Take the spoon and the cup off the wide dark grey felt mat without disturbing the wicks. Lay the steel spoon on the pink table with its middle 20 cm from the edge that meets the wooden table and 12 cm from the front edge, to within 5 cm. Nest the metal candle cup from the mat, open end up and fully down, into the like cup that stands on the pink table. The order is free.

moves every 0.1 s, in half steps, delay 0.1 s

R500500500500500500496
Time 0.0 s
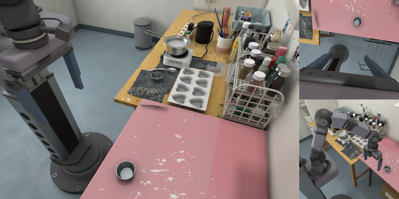C545 R441583333500600500463500407128e402469385

R506504509
R514510523500498500488
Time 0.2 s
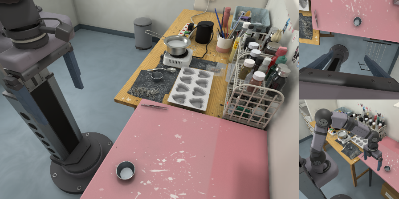C545 R441583334500600500463500407124e402469385

R529520544499494497500
R544530562500492496490
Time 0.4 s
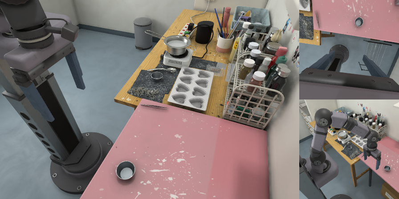C545 R444585338500600500465500406116e403469386

R553536575500490496500
R556538581499486495491
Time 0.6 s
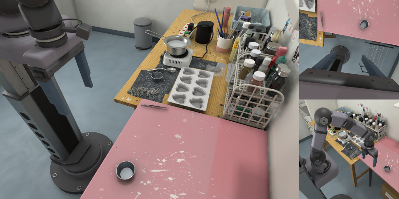C545 R450589346502600500468500405106e405469388

R557538584500484493500
R557538584500484493491
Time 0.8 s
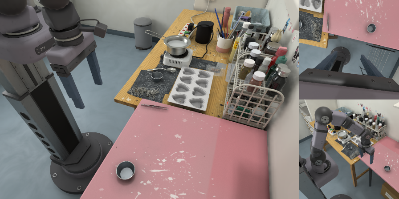C545 R456593355504600499474500403097e408469390

R559538583500484493500
R559540583501482491492
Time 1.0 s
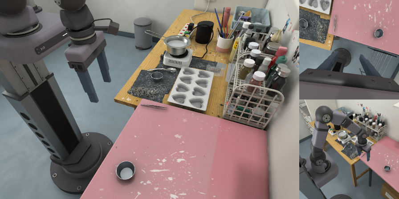C545 R462597364506600499480500402088e412470392

R559538583501482491500
R558538585501482491500
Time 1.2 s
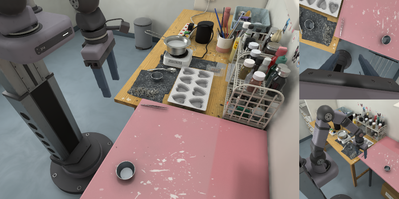C545 R468601373509600499487500401080e416472394

R559538583501482491500
R559538583501482491500
